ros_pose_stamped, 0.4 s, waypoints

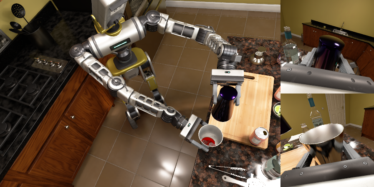R 723 162 116, 84 51 -17, 52 -85 0, 82. L 668 243 301, 81 -56 -17, -56 -83 0, 64. Camera 914 -52 952, -56 4 -83, 37 90 -21
right_pose: {position: {x: 0.7234, y: 0.1624, z: 0.1158}, orientation: {x: -0.738, y: -0.206, z: -0.619, w: 0.174}}
right_gripper: {position: 0.0818}
left_pose: {position: {x: 0.6678, y: 0.2435, z: 0.3007}, orientation: {x: 0.732, y: -0.226, z: 0.614, w: 0.190}}
left_gripper: {position: 0.0638}

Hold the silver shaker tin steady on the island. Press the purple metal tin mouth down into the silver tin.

right_pose: {position: {x: 0.7225, y: 0.1624, z: 0.1158}, orientation: {x: -0.737, y: -0.208, z: -0.619, w: 0.174}}
right_gripper: {position: 0.0715}
left_pose: {position: {x: 0.7107, y: 0.1793, z: 0.3002}, orientation: {x: 0.734, y: -0.222, z: 0.615, w: 0.185}}
left_gripper: {position: 0.0537}
